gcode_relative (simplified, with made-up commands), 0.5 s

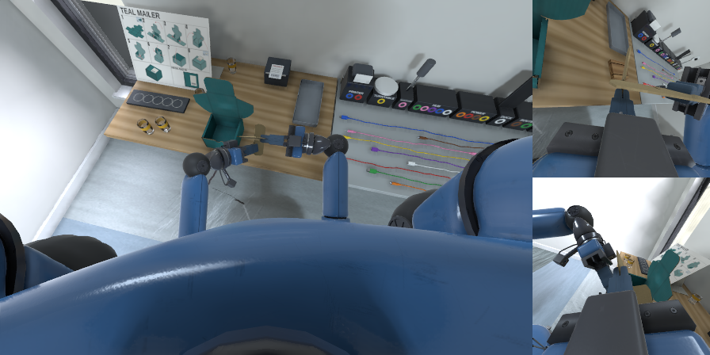R 435 -45 1021, 27 96 -4, 85 -22 48, 1. L 450 -8 945, 45 -75 -49, -49 -66 57, 1. Base. Camera 86 -7 1562, 37 -5 -93, -12 -99 0

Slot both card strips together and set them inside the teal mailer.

T1 G91 G1 X14.7 Y21.0 Z-17.7 A0.0 B0.0 C0.0 S0.3
T2 G91 G1 X0.0 Y0.0 Z0.0 A0.0 B0.0 C0.0 S0.3
